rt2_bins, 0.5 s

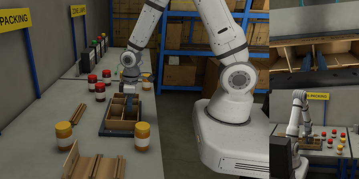R 444 -50 51, 1 0 -100, -11 99 0, 15. Base. Camera 313 702 479, 13 -90 -41, -99 -16 2

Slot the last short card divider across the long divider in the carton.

0 132 138 172 128 129 163 191 128 128 128
